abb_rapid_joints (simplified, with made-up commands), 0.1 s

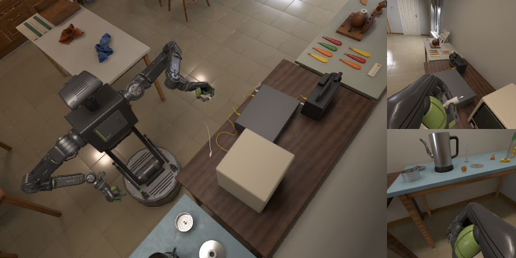R joints -37 65 -33 133 -44 -44 145, 261 -215 40, 34 56 -75, 85 -52 -1, 0, tips 21 44 80, 17 48 124, 6 44 75, -10 41 66, -22 39 60. L joints 49 98 -24 136 57 -96 137, 393 455 428, 70 -2 -71, -3 -100 0, 0, tips 18 -36 106, 19 -56 108, 7 -45 62, -10 -43 55, -22 -42 50. Torso joints 467. Base. Camera 975 -39 1501, -43 25 -87, 70 70 -14
T_ROB_R: MoveAbsJ [-36.5,64.9,-33.5,133.0,-43.8,-44.5,145.2], v10, fine, tool0;
T_ROB_R: g_MoveTo 0.0;
T_ROB_R: Set_thumb [21.1,44.0,80.2];
T_ROB_R: Set_index [17.2,47.7,124.5];
T_ROB_R: Set_middle [6.0,43.5,74.7];
T_ROB_R: Set_ring [-9.7,40.5,65.9];
T_ROB_R: Set_little [-21.9,38.8,60.1];
T_ROB_L: MoveAbsJ [48.9,98.4,-23.9,135.5,56.8,-96.2,136.7], v10, fine, tool0;
T_ROB_L: g_MoveTo 0.0;
T_ROB_L: Set_thumb [17.7,-36.2,105.9];
T_ROB_L: Set_index [18.6,-56.3,107.6];
T_ROB_L: Set_middle [6.7,-45.4,61.9];
T_ROB_L: Set_ring [-9.9,-43.2,55.4];
T_ROB_L: Set_little [-21.8,-41.9,50.4];
Set_torso [466.6];
Set_base [0.0,0.0,0.0];

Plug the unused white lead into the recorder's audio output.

T_ROB_R: MoveAbsJ [-36.5,64.9,-33.5,133.0,-43.7,-44.4,145.2], v80, fine, tool0;
T_ROB_R: Set_thumb [21.4,44.5,80.2];
T_ROB_R: Set_index [16.7,47.8,124.5];
T_ROB_R: Set_middle [6.0,43.9,74.8];
T_ROB_R: Set_ring [-9.7,40.6,65.8];
T_ROB_R: Set_little [-22.1,38.4,60.8];
T_ROB_L: MoveAbsJ [48.8,98.3,-23.8,135.5,56.8,-96.3,136.7], v100, fine, tool0;
T_ROB_L: Set_thumb [17.7,-45.2,101.9];
T_ROB_L: Set_index [21.6,-41.3,96.6];
T_ROB_L: Set_middle [6.7,-46.1,60.4];
T_ROB_L: Set_ring [-9.9,-44.0,53.7];
T_ROB_L: Set_little [-21.7,-42.6,49.7];
Set_base [-3.7,10.1,0.4];
